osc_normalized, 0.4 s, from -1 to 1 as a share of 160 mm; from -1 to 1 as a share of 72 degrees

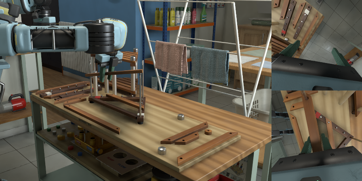R 518 -93 156, -5 27 -96, 99 17 0, 32. L 409 368 274, 0 1 -100, -50 87 0, 110. Base. Camera -92 -1309 510, 51 81 -29, 85 -53 0

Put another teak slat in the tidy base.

[-0.005, 0.014, 0.162, -0.087, -0.009, -0.001, 0.43, 0.000, 0.000, 0.000, 0.000, 0.000, 0.000, -1.00, 0.000, 0.000, 0.000]
